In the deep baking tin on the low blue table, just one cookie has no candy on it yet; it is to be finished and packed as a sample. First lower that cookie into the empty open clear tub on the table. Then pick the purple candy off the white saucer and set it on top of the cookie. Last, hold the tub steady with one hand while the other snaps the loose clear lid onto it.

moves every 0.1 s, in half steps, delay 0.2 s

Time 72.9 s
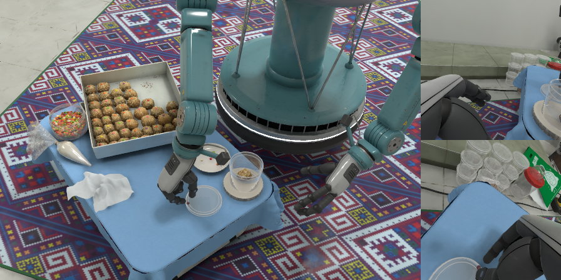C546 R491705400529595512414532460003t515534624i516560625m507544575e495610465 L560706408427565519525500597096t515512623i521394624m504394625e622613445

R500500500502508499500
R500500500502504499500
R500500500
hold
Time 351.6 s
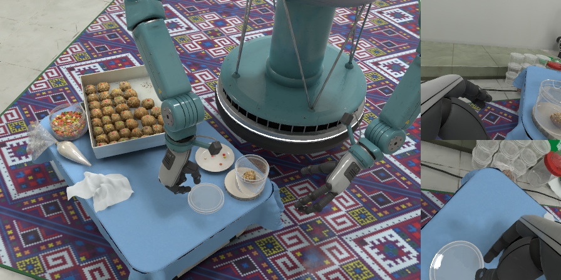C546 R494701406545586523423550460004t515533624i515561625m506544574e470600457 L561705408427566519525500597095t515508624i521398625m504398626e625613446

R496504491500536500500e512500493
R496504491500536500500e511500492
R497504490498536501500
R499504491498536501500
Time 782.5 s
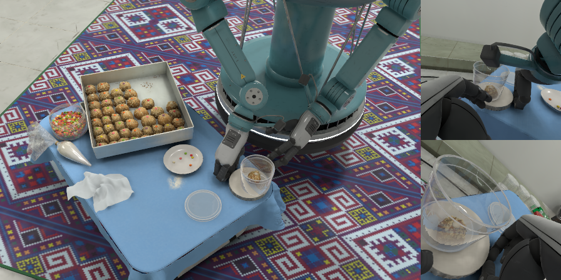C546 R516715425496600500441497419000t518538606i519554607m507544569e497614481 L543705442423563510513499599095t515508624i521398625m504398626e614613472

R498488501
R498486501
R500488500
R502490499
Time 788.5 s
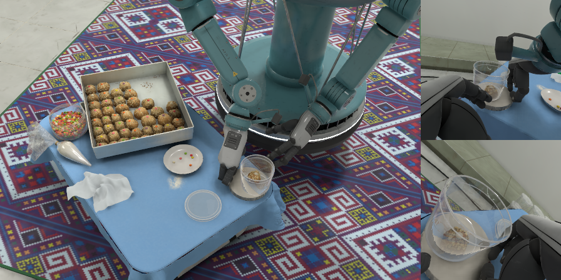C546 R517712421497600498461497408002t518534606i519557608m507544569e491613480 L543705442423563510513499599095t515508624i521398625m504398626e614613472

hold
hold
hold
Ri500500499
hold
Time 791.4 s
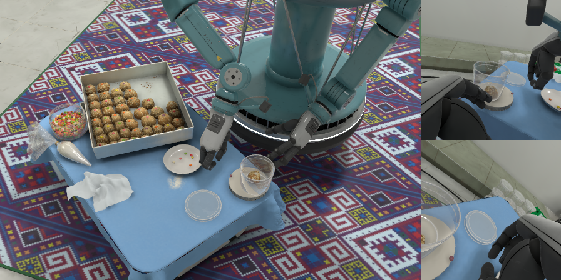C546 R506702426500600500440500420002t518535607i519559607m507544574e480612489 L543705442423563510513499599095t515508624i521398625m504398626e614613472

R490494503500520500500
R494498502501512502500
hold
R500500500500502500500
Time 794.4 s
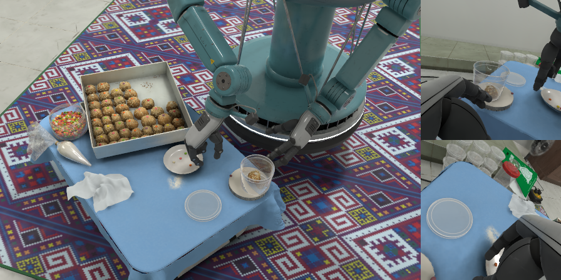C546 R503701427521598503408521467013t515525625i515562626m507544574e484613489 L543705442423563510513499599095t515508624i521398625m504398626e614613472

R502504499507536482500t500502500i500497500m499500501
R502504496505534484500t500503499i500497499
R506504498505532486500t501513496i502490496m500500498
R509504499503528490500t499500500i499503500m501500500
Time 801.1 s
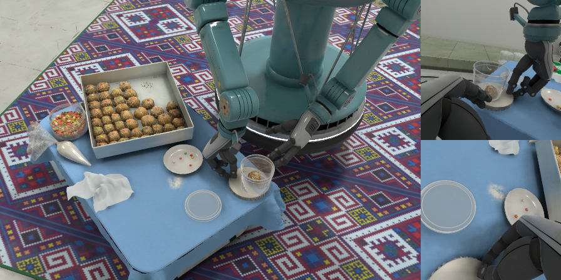C546 R517709422543589484417545533000t515538624i516557625m506544572e500613478 L543705442423563510513499599095t515508624i521398625m504398626e614613472

hold
hold
Ri500498499
Rt500502499
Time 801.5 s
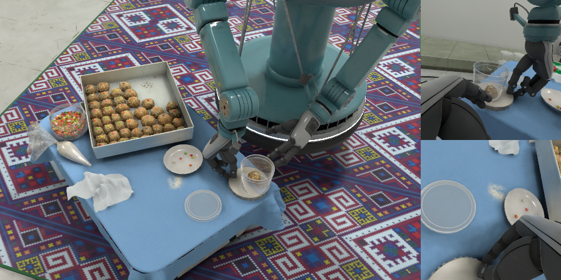C546 R517709422543589484417545533000t515538624i516557625m506544571e500613478 L543705442423563510513499599095t515508624i521398625m504398626e614613472

hold
Rm500500499
Rt500502500
hold
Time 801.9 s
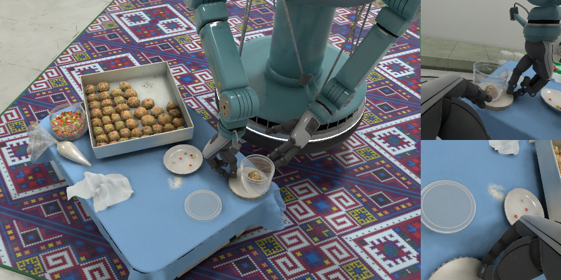C546 R517709422543589484417545533000t515538624i516556625m506544571e500613478 L543705442423563510513499599095t515508624i521398625m504398626e614613472

hold
R500500500497500500500
R500500500497498500500
R500498500
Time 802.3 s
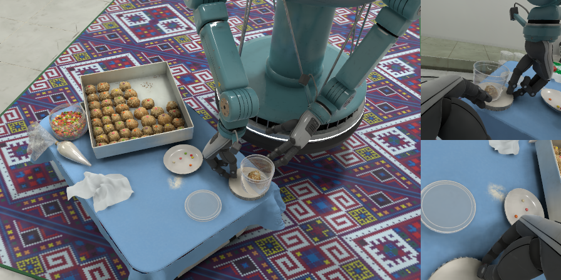C546 R517709421543589484417546533000t515539624i516556625m506544571e500613478 L543705442423563510513499599095t515508624i521398625m504398626e614613472

R500496500
R500496503
R498496501
hold
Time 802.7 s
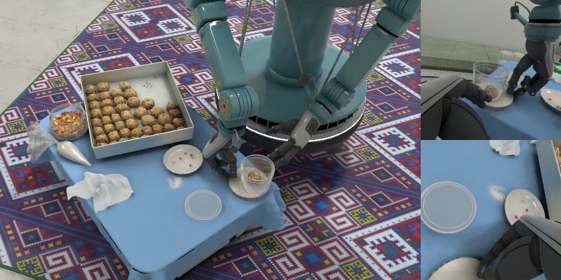C546 R517709421543589483417546531000t515538624i516556625m506544571e500614479 L543705442423563510513499599095t515508624i521398625m504398626e614613472

R500498500
hold
hold
hold
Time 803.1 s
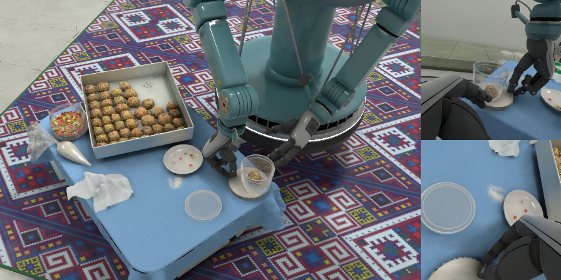C546 R517708422543589483417546531000t515538624i516556625m506544571e499614480 L543705442423563510513499599095t515508624i521398625m504398626e614613472

R498492501500496500500
R494484502501492502500
R490472503501486502500
R487464502501480502500
R490458503501472502500
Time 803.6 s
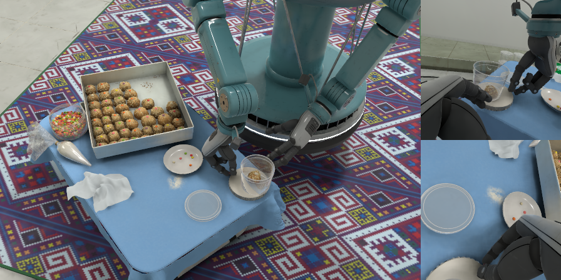C546 R516706422543589485415545528000t515538624i516556625m506544571e497614482 L543705442423563510513499599095t515508624i521398625m504398626e614613472

R490458503501468504500
R493464500501468504500
R497472500501468504500
R500478497500468503500
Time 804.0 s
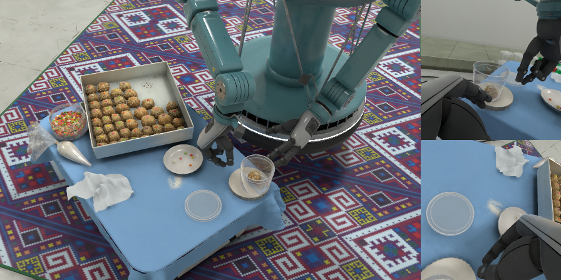C546 R514697423543590494410543511000t515538624i516556625m506544571e492614486 L543705442423563510513499599095t515508624i521398625m504398626e614613472

R500480497500468503500e475498496
R502480496500468503500
R502482496501468504500
R503484498500468503500
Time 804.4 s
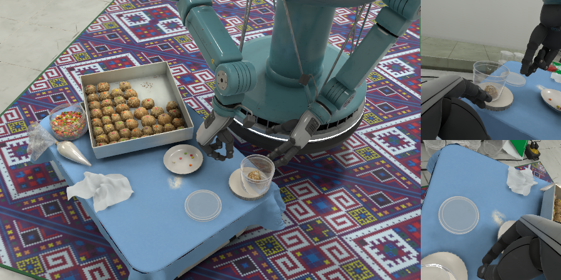C546 R513692423541591504409541489000t515538624i516556625m506544571e487613486 L543705442423563510513499599095t515508624i521398625m504398626e614613472

R503484498500468503500
R505486496498468504500
R508488497497468502500
R509492496498468501500
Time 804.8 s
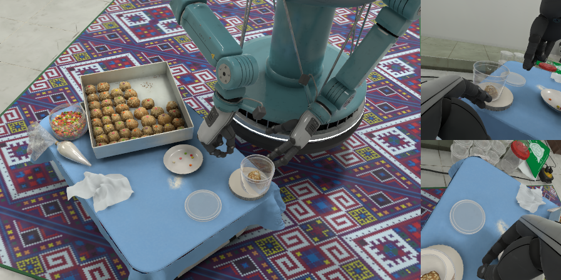C546 R514689423536592513413538468000t515538624i516556625m506544571e484613485 L543705442423563510513499599095t515508624i521398625m504398626e614613472

R512496496498468501500
R512498496497468500500e483494490
R512498496497468500500e480494490
R512498496497468500500
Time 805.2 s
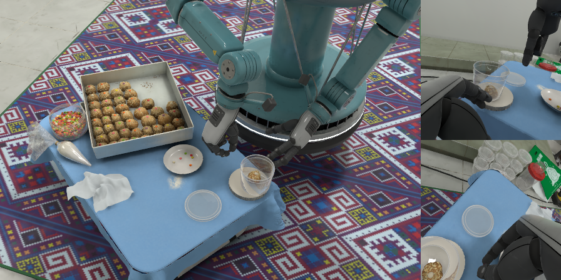C546 R516687422531593520423536448000t515538624i516556625m506544571e481612484 L543705442423563510513499599095t515508624i521398625m504398626e614613472

R513498498497468500500
R512498496497470500500
R512500496497470500500
R513500498497468500500
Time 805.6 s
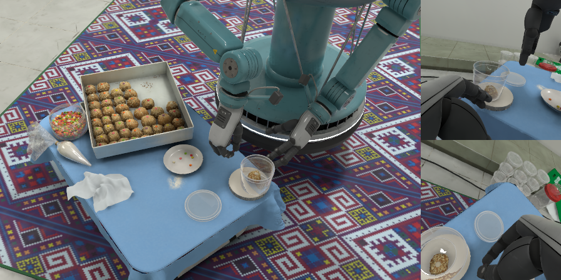C546 R518687422525594524437535430000t515538624i516556625m506544571e478611482 L543705442423563510513499599095t515508624i521398625m504398626e614613472

R512498496496468501500
R512498496496468501500
R512500496497468500500
R515500497497468500500
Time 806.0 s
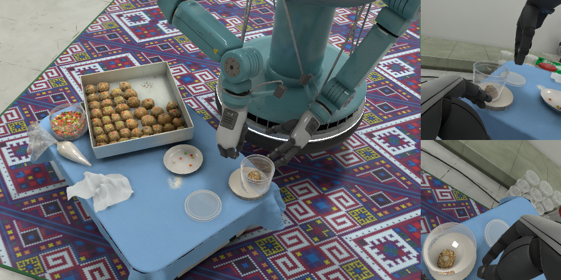C546 R521687421519594527455533417000t515538624i516556625m506544571e476610481 L543705442423563510513499599095t515508624i521398625m504398626e614613472

R515498497497468500500e485492483
R513498498497468500500
R512500496497468500500
R513502498499468498500
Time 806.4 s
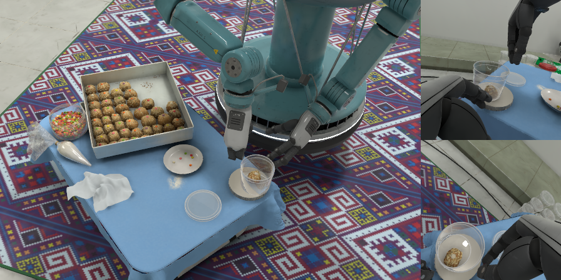C546 R524687420512595529476531408000t515538624i516556625m506544571e473609478 L543705442423563510513499599095t515508624i521398625m504398626e614613472

R512502496499468498500
R513504498499468498500
R513504498499468498500t501502499i500499500
R513506498499468498500
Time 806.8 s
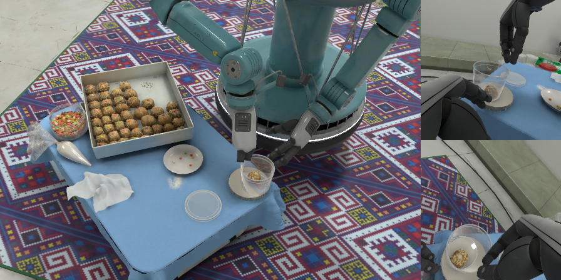C546 R526687420506595530499530405000t515538624i516556625m506544571e472608474 L543705442423563510513499599095t515508624i521398625m504398626e614613472

R513506498499468498500
R513506498500468497500
R513506498500468497500e494488472
R515506497499468498500
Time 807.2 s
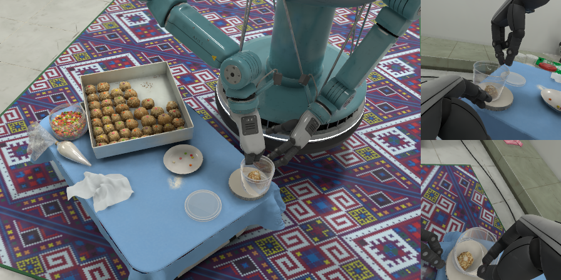C546 R529688419500596530522529407000t515539624i516557625m506544571e471606470 L543705442423563510513499599095t515508624i521398625m504398626e614613472

R513506498499468498500
R512504499500472497500
R509504499500476497500
R508504497499482498500
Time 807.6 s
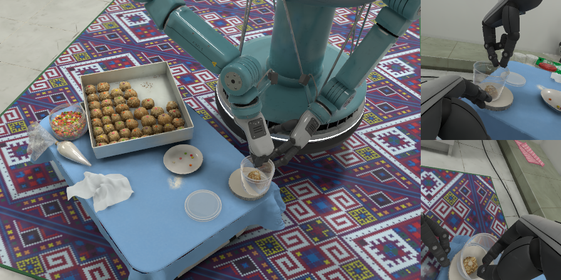C546 R531690419494596529543528414000t515539624i516557625m506544571e471604465 L543705442423563510513499599095t515508624i521398625m504398626e614613472

R506502498500488500500
hold
hold
hold
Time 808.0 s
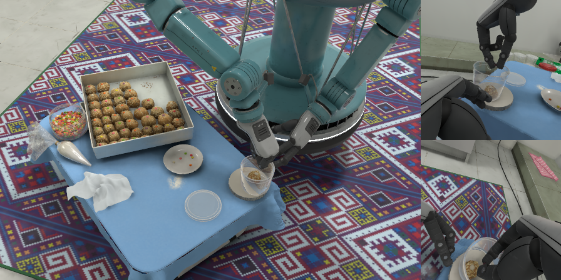C546 R533690418491596528553528420000t515539624i516557625m506544571e472604462 L543705442423563510513499599095t515508624i521398625m504398626e614613472

R500508503499500498500
R501516504
R501520504
R500520503
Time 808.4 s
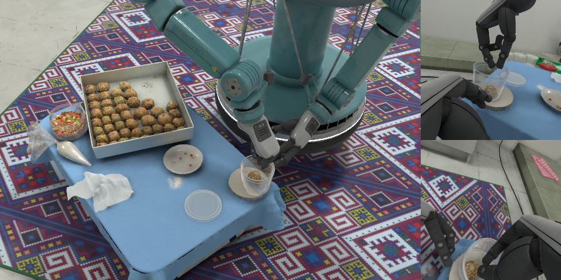C546 R533691419492596527553527420000t515539624i516557625m506544571e472604463 L543705442423563510513499599095t515508624i521398625m504398626e614613472

R501518502
R500514500
R500512500
R500510500
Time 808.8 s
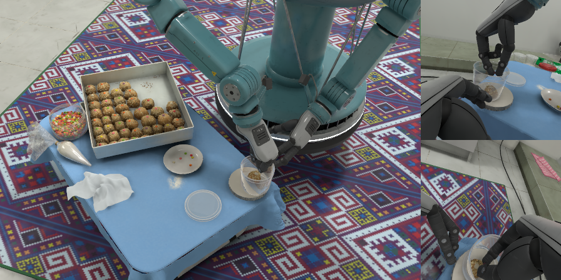C546 R533695419492596527554527420000t515539624i516557625m506544571e474605463 L543705442423563510513499599095t515508624i521398625m504398626e614613472

R500512500
R500512500
R500512500
R500510500
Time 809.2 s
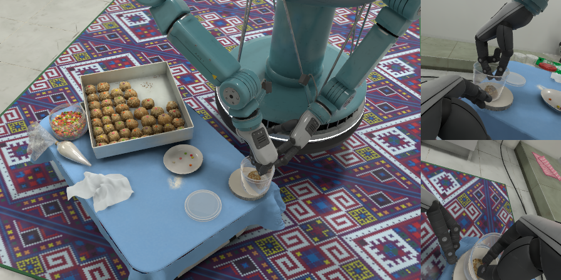C546 R533698419492596527553527420000t515539624i516557625m506544571e476605463 L543705442423563510513499599095t515508624i521398625m504398626e614613472

hold
hold
R500500500
hold
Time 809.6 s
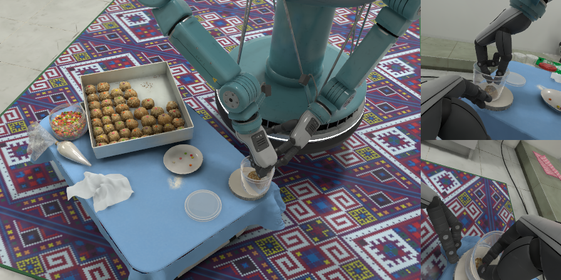C546 R533699419492596527554527420000t515539624i516557625m506544571e477606463 L543705442423563510513499599095t515508624i521398625m504398626e614613472

hold
R500502497t499501500i500498499
R500504497503500500500
R500504497
R500504500
R500504500
hold
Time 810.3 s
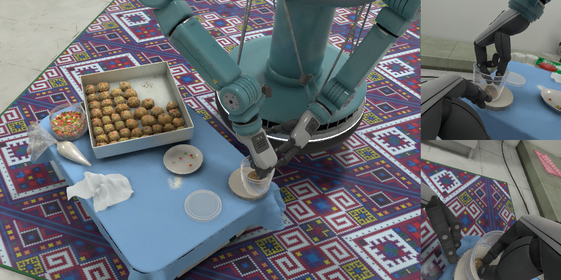C546 R533700419492596528553528420000t515538624i516556625m506544571e478606462 L543705442423563510513499599095t515508624i521398625m504398626e614613472

R502502499
hold
hold
hold
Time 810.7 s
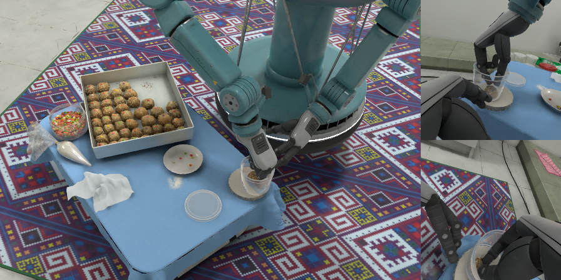C546 R533701419492596528554528420000t515538624i516556625m506544571e478606462 L543705442423563510513499599095t515508624i521398625m504398626e614613472

hold
R500502500
R500504500
R500504500
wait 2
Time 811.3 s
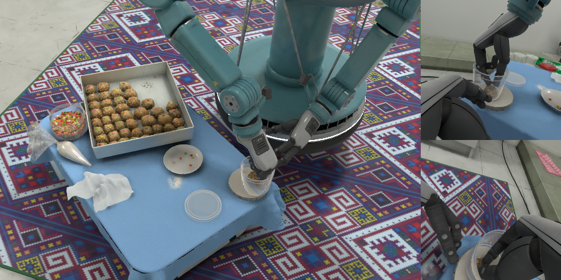C546 R533701419492596528554528420000t515538624i516556625m506544571e479606462 L543705442423563510513499599095t515508624i521398625m504398626e614613472

hold
R498502501t501502500
R498502501497500500500
R498502501496500498500
R500502500
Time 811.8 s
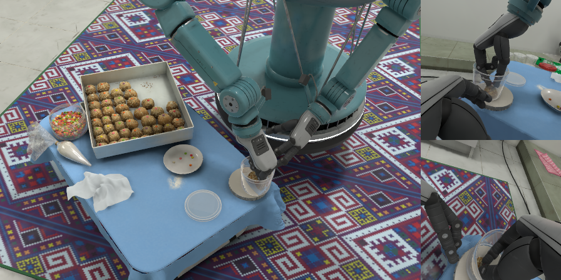C546 R533701419492596528554528420000t515538625i516556625m506544571e479606462 L543705442423563510513499599095t515508624i521398625m504398626e614613472

hold
hold
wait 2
R500502500497500500500
R500502500496500498500
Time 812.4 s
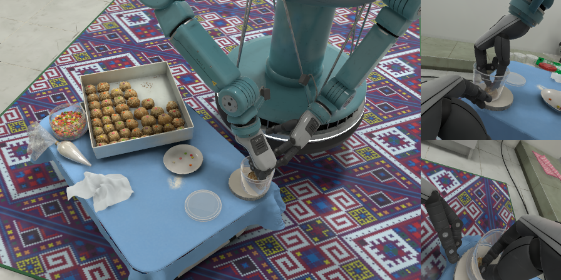C546 R533702419493596527554526420000t515538625i516556625m506544571e478606463 L543705442423563510513499599095t515508624i521398625m504398626e614613472

R500502500496500498500
R500502500498500497500
hold
hold
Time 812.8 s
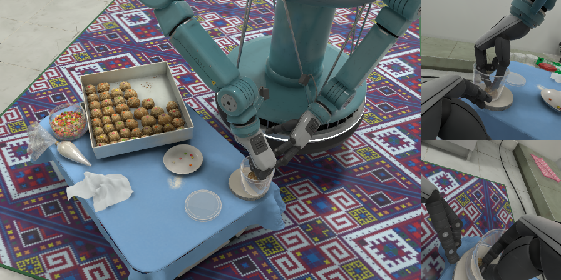C546 R533702418494597524554523419000t515538625i516556625m506544571e478606464 L543705442423563510513499599095t515508624i521398625m504398626e614613472

hold
Ri500499500
Rt500501500
Rt500499500i500501500
hold
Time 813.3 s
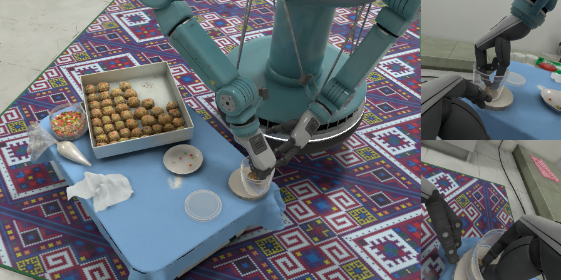C546 R533702419495597524554523419000t515538625i516556625m506544571e478606464 L543705442423563510513499599095t515508624i521398625m504398626e614613472

Rt500498500i500502500
hold
hold
Ri500499500
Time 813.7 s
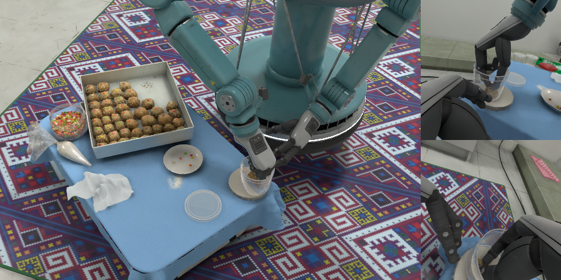C546 R533702419495597524554523419000t515537625i516558625m506544571e478606464 L543705442423563510513499599095t515508624i521398625m504398626e614613472

Ri500498500
Rt500498500
hold
hold
L509500491499502498500
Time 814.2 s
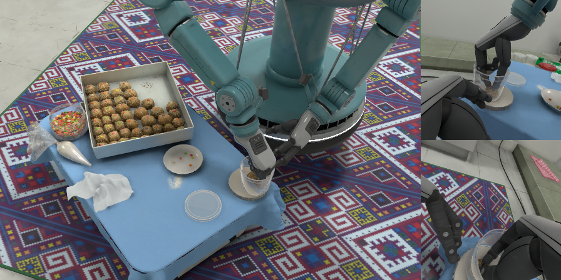C546 R533702419495597524554523419000t515537625i516556625m506543570e478606464 L543705442423563510513499599095t515508624i521398625m504398626e614613472

Rm500501501 L520500480499506498500
Rt501497501 L532498469499510498500
R500500500 L540498460498512497500
L539498454498512497500
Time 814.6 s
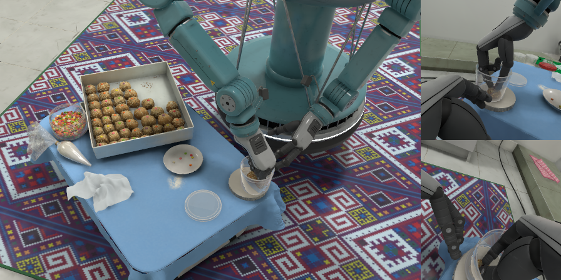C546 R533702419495597524554523419000t515537624i516556625m506543570e478606464 L546705439424564512515500599095t515508624i521398625m504398626e619613470

L535500450500512497500
L526500444500510500500
Rt500497500 L520500443500508500500
L514498441500506500500
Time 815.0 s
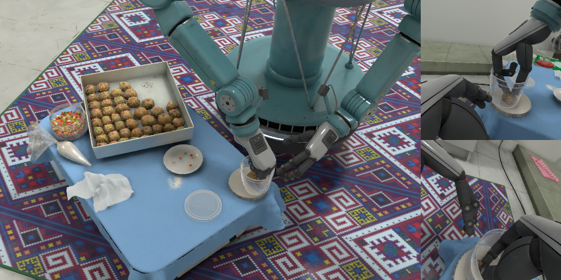C546 R533702419495597524554523419000t515537625i516556625m506544570e478606464 L554704430427565518524500597095t515508624i521398625m504398626e626613461

L508498440500506500500
Rt500496501m500501501 L502500439500506500500
L496498444500506500500
Rt500495501 L476498461
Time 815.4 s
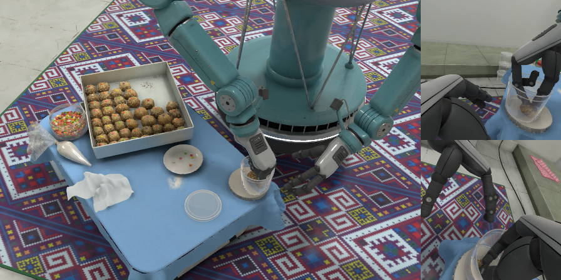C546 R533702419495597524554523419000t515537624i516556625m506543570e478606464 L556704417427565521529501596095t515508624i521398625m504398626e626613449

L455498479500502500500
Rt500495501 L442498498
L441498508
Rm500501502 L445500513
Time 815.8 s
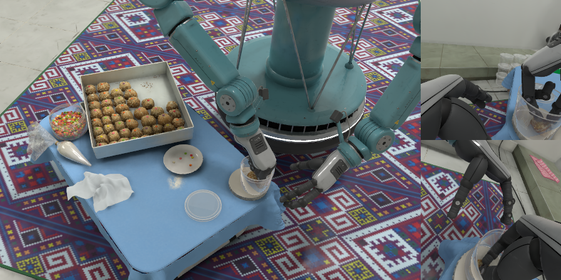C546 R533702419495597524554523419000t515537624i516556625m506544570e478606464 L550704410428565523531500595095t515508624i521398625m504398626e619613444

L448500513
L462500513
Rm499501502 L476500508
Rt501494502 L485500506
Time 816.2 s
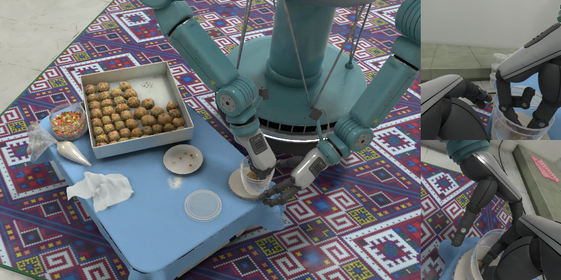C546 R533702418495597524554523419000t515537624i516556625m507543571e478606464 L539704413428565523531500595095t515508624i521398625m504398626e611613445

L485500503
L488500504
Rt501495501 L488500504
Rm500501501
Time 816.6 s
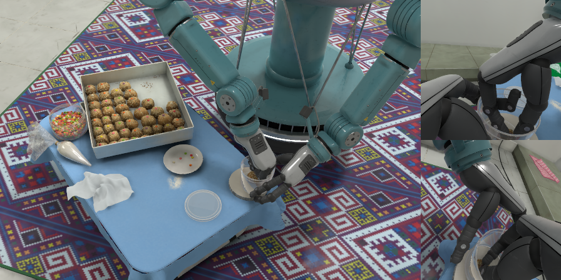C546 R533702418495597524554523419000t515536625i516556625m506543571e478606464 L535704414428565523531500595095t515508624i521398625m504398626e608613445

Rt501496500
hold
Rm501502500
hold
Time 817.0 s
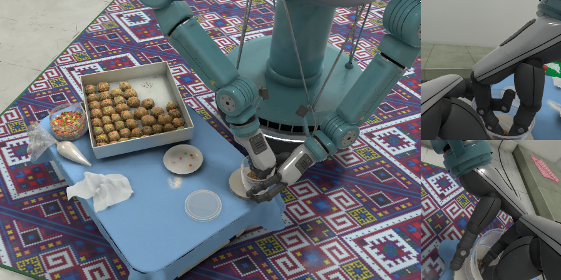C546 R533702418495597524554523419000t515537625i516556625m506543571e478606464 L534704414428565523531500595095t515508624i521398625m504398626e607613446

hold
Rt500494501
Lt500497500i500501500m500502500
Rt500493501m500500502 Lt500494500i500504500m500504500
Li500504500m500504500
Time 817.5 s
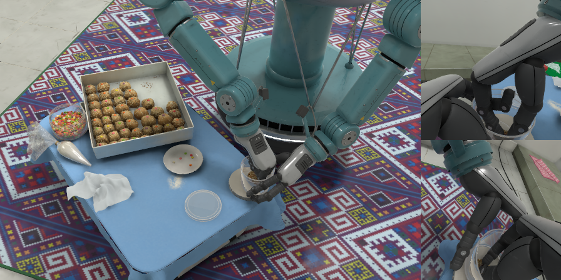C546 R533702419495597524554523419000t515537624i516556625m507544570e478606464 L534704414428565523531500595094t515508624i521398626m504398625e607613446

Lt500495500i500504500m500505500
Rm499501502 Lt500497500i500504500m500505500
Li500504500
Lt500493501m500501500
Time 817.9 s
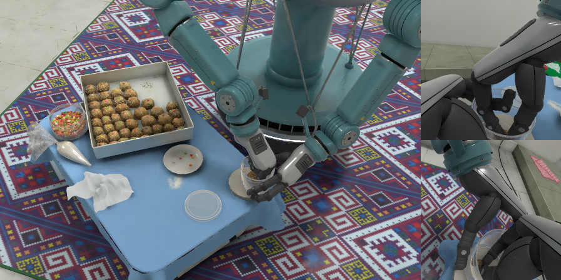C546 R533702418495597524554523419000t515537624i516556625m507543571e478606464 L534704414428565523531500595082t515501624i521404626m504404625e607613446

Lt500499500i500500499m500501500
Rt501493502 Li500501500
hold
hold
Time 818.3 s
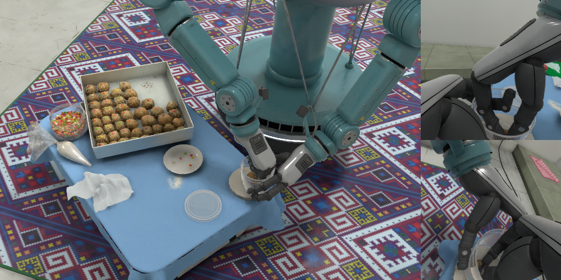C546 R533702418495597524554523419000t515536625i516556625m506543571e478606464 L534704414428565523531500595078t515500624i521407625m504406625e607613446

Rt501493501m500502501
Rt501494501
Li500499500
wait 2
Rt501494501 Lt500495500i500504500m500505500
